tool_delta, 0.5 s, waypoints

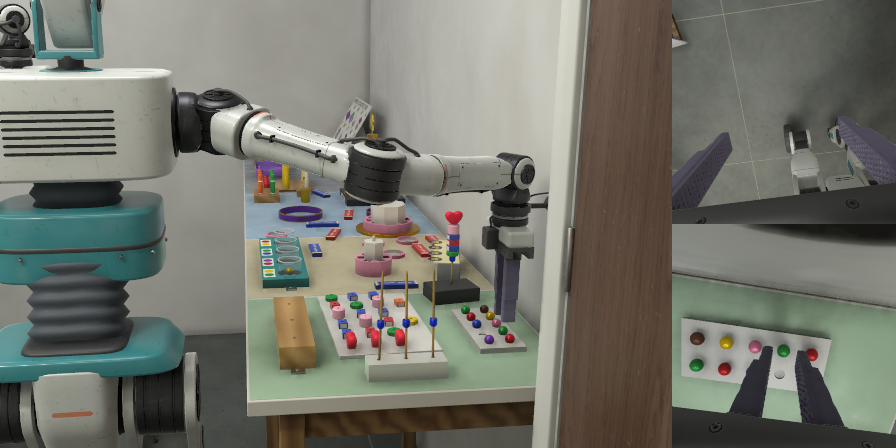R 307 503 1349, 0 100 0, 12 0 -99, 28. L -655 245 1643, 0 100 0, 99 0 13, 128. Base. Camera 556, 0 24 97, 100 0 0

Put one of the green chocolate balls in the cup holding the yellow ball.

R500500528500501500500 L500500500 B500500500
